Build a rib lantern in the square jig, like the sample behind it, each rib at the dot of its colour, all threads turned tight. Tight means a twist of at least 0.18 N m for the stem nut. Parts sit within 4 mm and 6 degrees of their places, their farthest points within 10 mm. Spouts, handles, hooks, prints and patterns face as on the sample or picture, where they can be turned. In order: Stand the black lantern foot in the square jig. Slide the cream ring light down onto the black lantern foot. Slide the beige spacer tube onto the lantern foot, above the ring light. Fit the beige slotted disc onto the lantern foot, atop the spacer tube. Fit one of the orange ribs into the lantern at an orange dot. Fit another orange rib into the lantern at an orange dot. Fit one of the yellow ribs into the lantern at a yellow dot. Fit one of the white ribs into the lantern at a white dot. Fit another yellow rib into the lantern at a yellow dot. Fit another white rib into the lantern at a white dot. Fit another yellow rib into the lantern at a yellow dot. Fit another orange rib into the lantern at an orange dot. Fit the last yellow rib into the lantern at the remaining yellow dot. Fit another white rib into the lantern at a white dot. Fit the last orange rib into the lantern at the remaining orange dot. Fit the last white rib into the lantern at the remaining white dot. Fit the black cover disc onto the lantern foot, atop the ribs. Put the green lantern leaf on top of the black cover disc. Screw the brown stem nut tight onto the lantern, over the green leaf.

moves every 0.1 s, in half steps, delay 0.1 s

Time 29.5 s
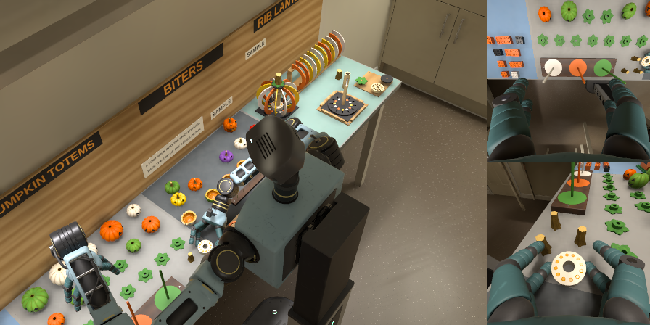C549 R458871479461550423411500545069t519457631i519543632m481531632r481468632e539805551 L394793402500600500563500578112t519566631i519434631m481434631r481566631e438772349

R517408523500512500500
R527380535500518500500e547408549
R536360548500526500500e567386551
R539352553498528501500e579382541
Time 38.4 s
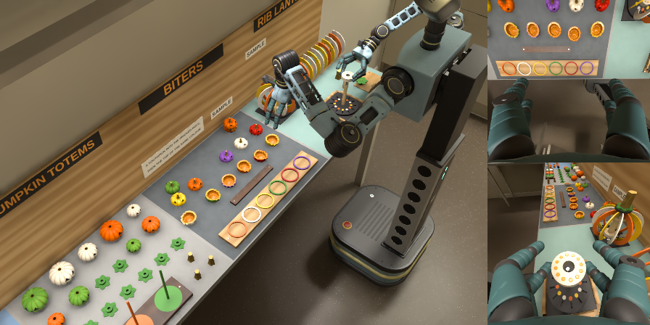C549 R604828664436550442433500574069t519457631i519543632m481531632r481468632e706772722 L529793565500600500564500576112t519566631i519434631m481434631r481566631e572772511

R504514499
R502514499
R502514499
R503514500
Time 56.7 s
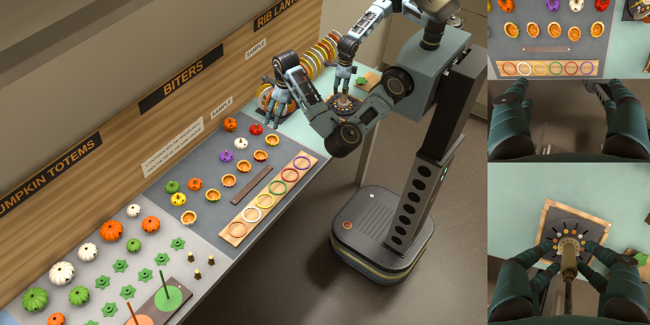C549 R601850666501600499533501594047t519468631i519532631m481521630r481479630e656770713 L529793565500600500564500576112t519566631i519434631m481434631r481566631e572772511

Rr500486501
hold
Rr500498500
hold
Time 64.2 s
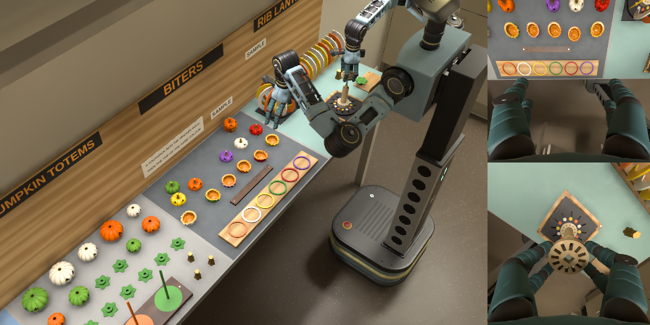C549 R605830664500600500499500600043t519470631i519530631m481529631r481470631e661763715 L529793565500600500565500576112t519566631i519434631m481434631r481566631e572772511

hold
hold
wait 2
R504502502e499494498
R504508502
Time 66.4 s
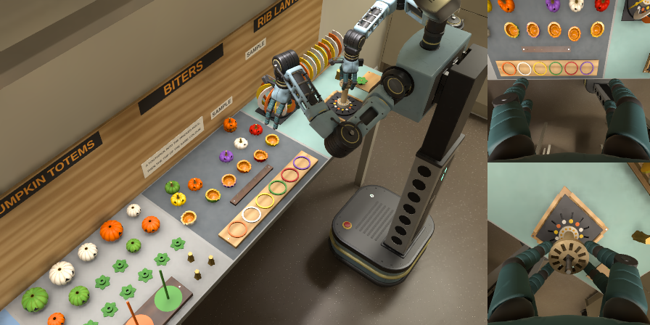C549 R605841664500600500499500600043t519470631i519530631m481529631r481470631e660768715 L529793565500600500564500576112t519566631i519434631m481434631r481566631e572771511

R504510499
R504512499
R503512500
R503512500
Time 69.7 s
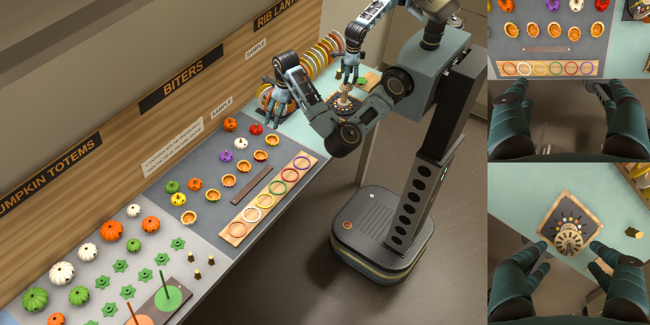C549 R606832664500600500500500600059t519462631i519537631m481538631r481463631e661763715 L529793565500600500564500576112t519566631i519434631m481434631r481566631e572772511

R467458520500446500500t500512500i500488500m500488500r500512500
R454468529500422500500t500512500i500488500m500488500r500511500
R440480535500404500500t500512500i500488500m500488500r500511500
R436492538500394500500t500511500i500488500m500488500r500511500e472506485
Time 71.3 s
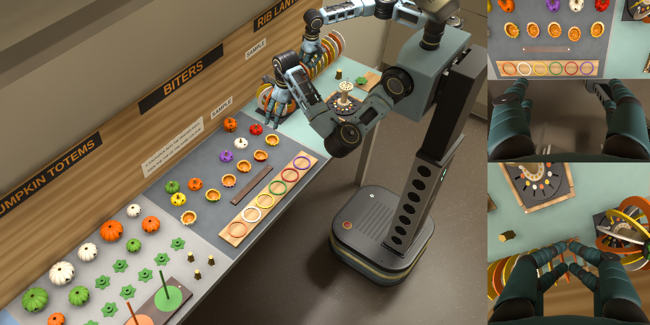C549 R565832686501600499420500439002t519490630i519508629m481508629r481491629e641770701 L529793565500600500564500576112t519566631i519434631m481434631r481566631e572772511

R479514512501462502500
Rt500497501
Rt500499501
hold
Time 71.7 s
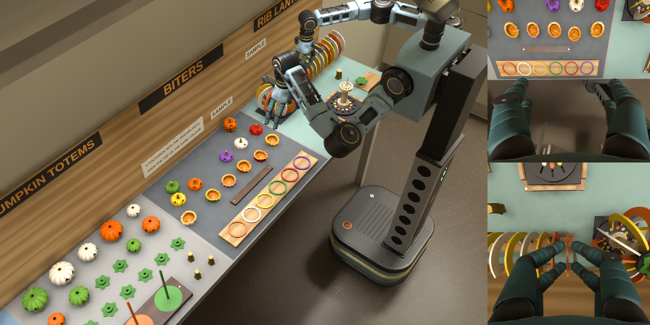C549 R561834689501600500436500423008t519488631i519512631m481512630r481488631e637772695 L529793565500600500564500576112t519566631i519434631m481434631r481566631e572772511

hold
R498510507500500503500
R493522514
R493534514
R498538507
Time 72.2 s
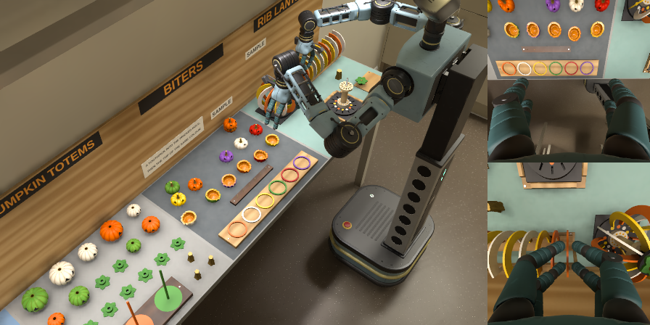C549 R560836689500600500436500423009t519487631i519512631m481512631r481488631e636773695 L529793565500600500564500576112t519566631i519434631m481434631r481566631e572772511

R501540502
R503536500
R503526500
hold
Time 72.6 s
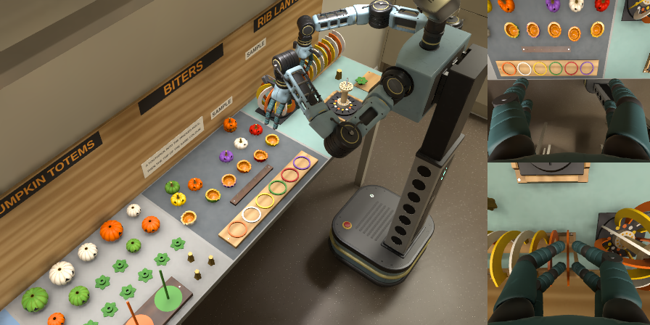C549 R559843690500600500436500423009t519487631i519512631m481512631r481488631e636776693 L529793565500600500564500576112t519566631i519434631m481434631r481566631e572772511

hold
hold
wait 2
R506498500
R506496500
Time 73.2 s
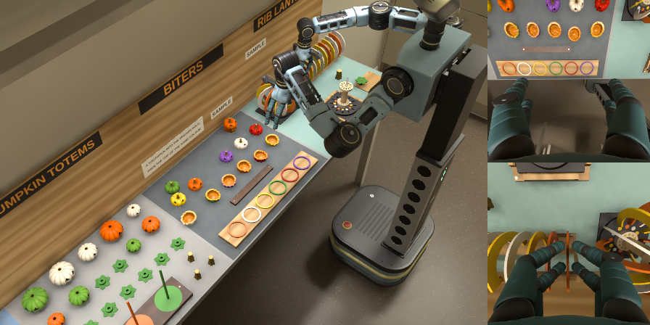C549 R559845690500600500436500423009t519487631i519512631m481512631r481488631e635777693 L529793565500600500564500576112t519566631i519434631m481434631r481566631e572772511

hold
hold
hold
R510498497
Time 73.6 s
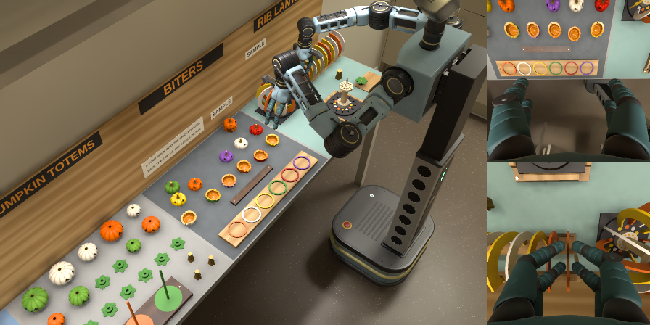C549 R559844690500600500436500423009t519487631i519512631m481512631r481488631e636777693 L529793565500600500564500576112t519566631i519434631m481434631r481566631e572772511

R515500493
R516500494
hold
R507498499
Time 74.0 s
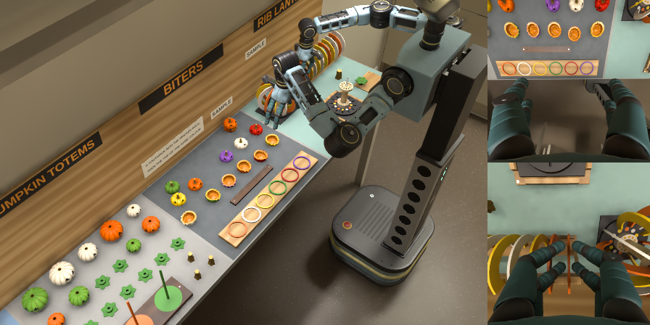C549 R561844690500600500436500423009t519487631i519512631m481512631r481488631e637777695 L529793565500600500564500576112t519566631i519434631m481434631r481566631e572772511

hold
hold
Rt500495500i500503500m500494498r500506498
Rt500493501i500504501
Rt500488503i500507502m500494498r500506498
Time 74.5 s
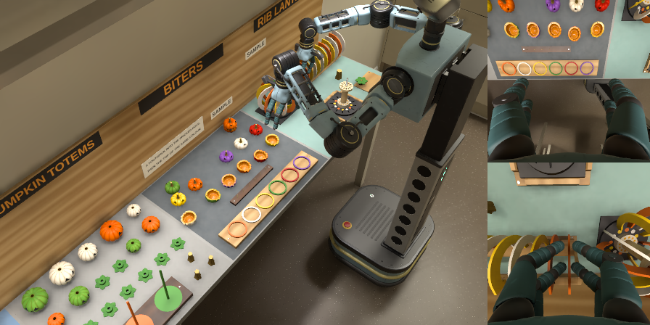C549 R561844690500600500436500423013t519485631i519514631m481510630r481490630e637777696 L529793565500600500564500576112t519566631i519434631m481434631r481566631e572772511

Rt500488502i500507501m500494497r500506497
Rt500488502i500507502
Rt500490501i500507502
Rt500490500i500507501
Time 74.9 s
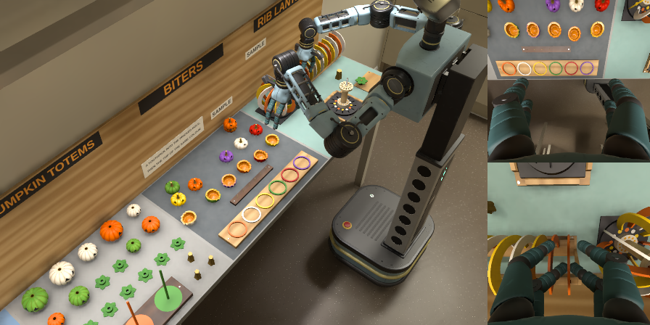C549 R561844690500600500436500423034t519471634i519521633m481508629r481492629e637777696 L529793565500600500564500576112t519566631i519434631m481434631r481566631e572772511

Rt500492499i500507501
Rt500492499i500507501
hold
hold
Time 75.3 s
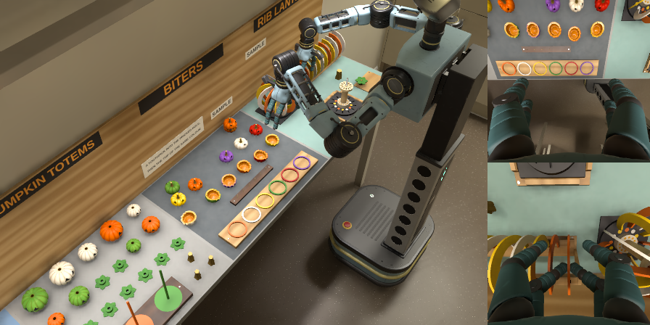C549 R561844690500600500436500423053t519460633i519529634m481508629r481492629e637777696 L529793565500600500564500576112t519566631i519434631m481434631r481566631e572772511

hold
R503484500
R503468500
R506442498
R510422494
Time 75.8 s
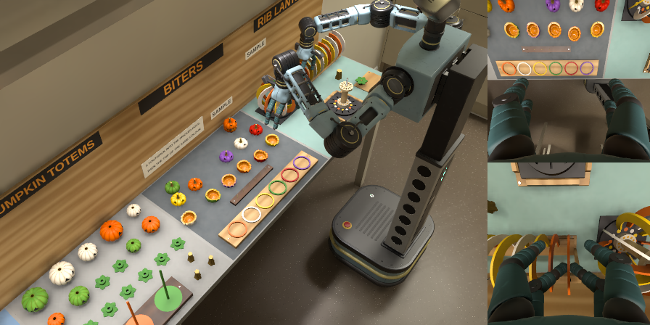C549 R561842690500600500436500423056t519458633i519531635m481508629r481492629e637776696 L529793565500600500564500576112t519566631i519434631m481434631r481566631e572772511

R524396485e514444520
R540376476e527430529
R563370463
R582376452
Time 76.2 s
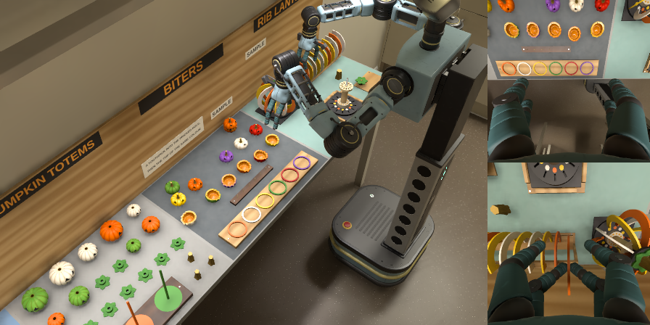C549 R564827688499600500436500423056t519458633i519531635m481508629r481492629e640768700 L528793565500600500564500576112t519566631i519434631m481434631r481566631e572772511

R599392440
R611408433
R620422428499500496500e557460533
R626432423e554462527
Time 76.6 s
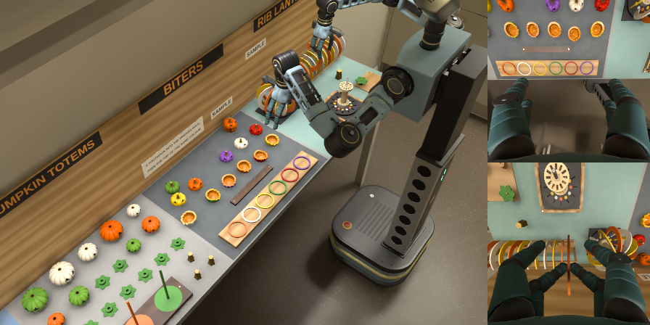C549 R578808679498600500436499423056t519458633i519531635m481508629r481492629e650758707 L529793565500600500564500576112t519566631i519434631m481434631r481566631e572772511

R629442420e551466523
R630450419e547470518
R630462419497500497500e541474515
R626478423e535478510
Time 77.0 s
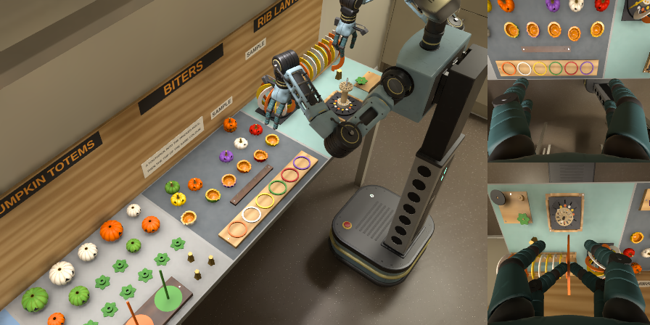C549 R598797666499600501436500423056t519458633i519531635m481508629r481492629e659752712 L529793565500600500564500576112t519566631i519434631m481434631r481566631e572772511

R606512434
R582552449
R554598468
R534630482
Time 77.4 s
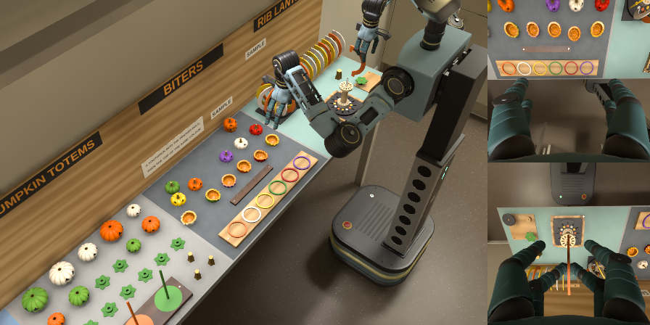C549 R617798654499600500436500423056t519458633i519531635m481508629r481492629e664750714 L529793565500600500564500576112t519566631i519434631m481434631r481566631e572772511

R521648490
R513650494e485566507
R509634495e484560503
R506612498e487548500
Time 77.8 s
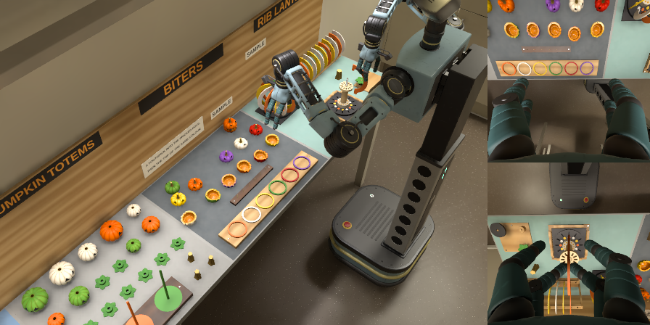C549 R620821652501600500436500423056t519458633i519531635m481508629r481492629e662760715 L528793565500600500564500576112t519566631i519434631m481434631r481566631e572772511

R504582499
R503556500
R503530500
hold
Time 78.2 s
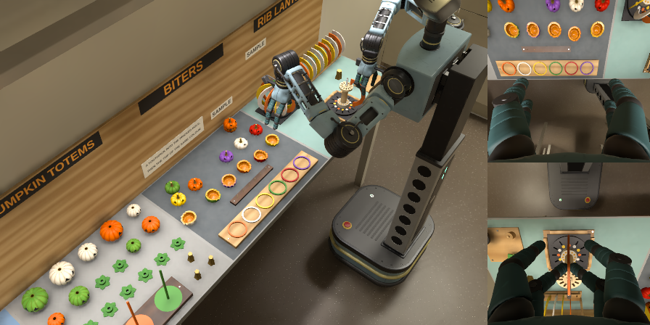C549 R621837651501600500436500423056t519458633i519531635m481508629r481492629e660767715 L529793565500600500564500576112t519566631i519434631m481434631r481566631e572771511

hold
R503500500
hold
hold
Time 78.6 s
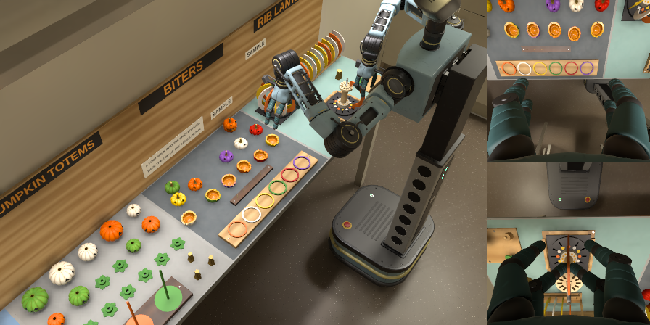C549 R621839651500600500436500423056t519458633i519531635m481508629r481492629e660768715 L529793565500600500564500576112t519566631i519434631m481434631r481566631e572771511

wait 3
R503498500502500499500
R500500500
R500504500
R502508499
R503510500
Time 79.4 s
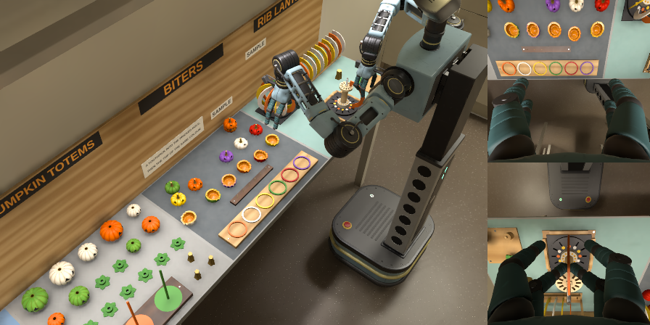C549 R621839651501600500436501423056t519458633i519531635m481508629r481492629e659768715 L529793565500600500564500576112t519566631i519434631m481434631r481566631e572771511

R503510500
R503510500
R503512500
R503512500
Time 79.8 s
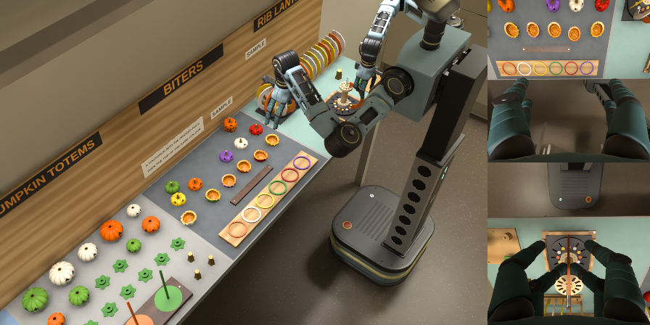C549 R621841651501600500436501423056t519458633i519531635m481508629r481492629e659769715 L529793565500600500564500576112t519566631i519434631m481434631r481566631e572771511

R503512500
hold
hold
hold
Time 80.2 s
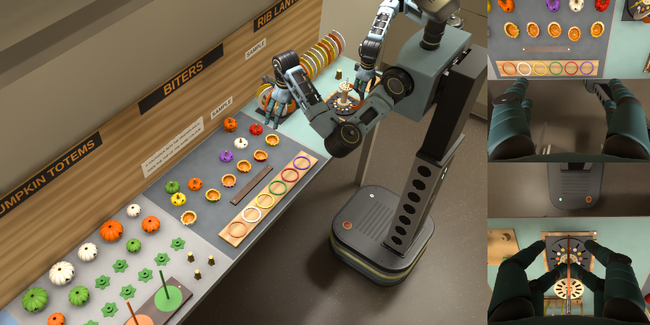C549 R621843651501600500436501423056t519458633i519531635m481508629r481492629e659770715 L529793565500600500564500576112t519566631i519434631m481434631r481566631e572771511

Rt500492499i500505500m500503500r500497500
hold
Rt500493498
Rt500496499i500504500m500503500r500497500
Ri500504499m500502501r500498501
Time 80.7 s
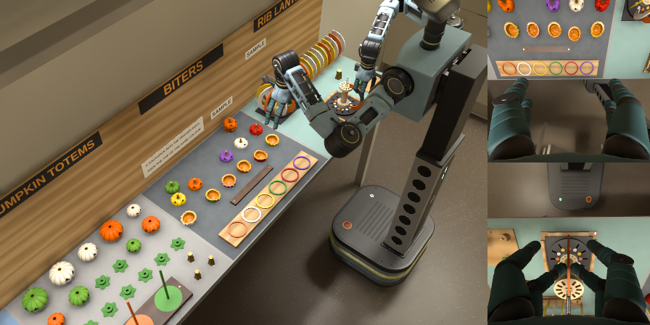C549 R621843651501600500436501423068t519451632i519535635m481510629r481489629e659770715 L529793565500600500564500576112t519566631i519434631m481434631r481566631e572771511

Ri500504499r500499501
Rt500499499i500504499m500500501r500501501
Ri500505499r500501501
Ri500505499m500500501r500500501
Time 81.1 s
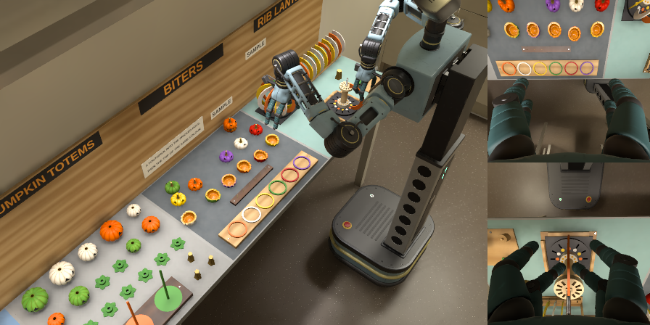C549 R621843651501600500436501423074t519449632i519539634m481512630r481488630e659770715 L529793565500600500564500576112t519566631i519434631m481434631r481566631e572771511

Ri500505499
Ri500505499
Ri500505499
Ri500505499
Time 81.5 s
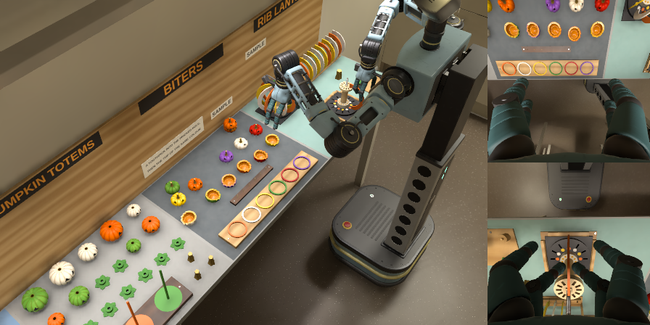C549 R621843651501600500436501423080t519448631i519545633m481512631r481488631e659770715 L529793565500600500564500576112t519566631i519434631m481434631r481566631e572771511

Ri500505499
R503488500i500504499
R504468502
R497440505
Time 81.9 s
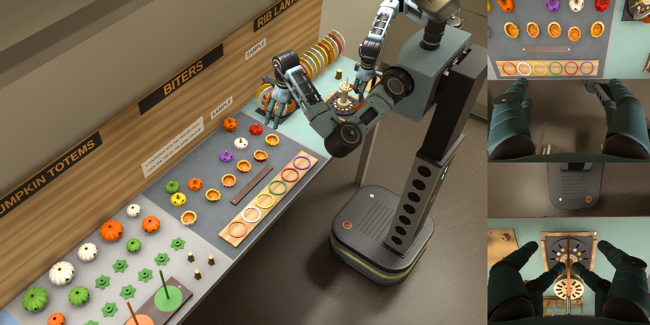C549 R621842651501600500436501423086t519448631i519550632m481512631r481488631e659770715 L529793565500600500564500576112t519566631i519434631m481434631r481566631e572771511

R486412514
R465398530
R439396552
R415406569e505458496
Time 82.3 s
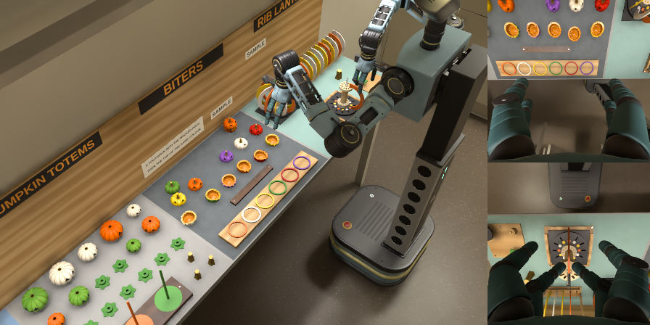C549 R618830653501600500436501423087t519448631i519551631m481512631r481488631e661765715 L529793565500600500564500576112t519566631i519434631m481434631r481566631e572771511

R401414581
R395422586
R393428587
R390432590
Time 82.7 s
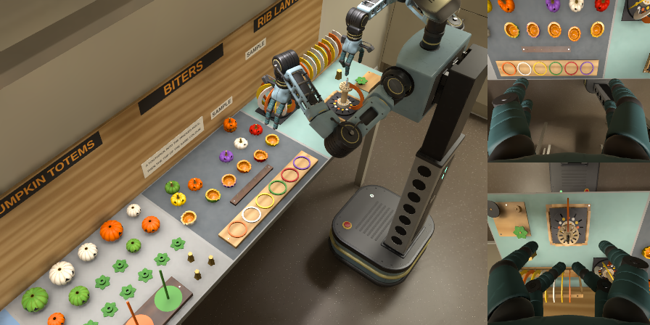C549 R603815665502600500436501423087t519448631i519551631m481512631r481488631e661759715 L529793565500600500564500576112t519566631i519434631m481434631r481566631e572772511

R389436591e453480466
R389448591501500504500e445484460
R390466590e440490454
R404504581
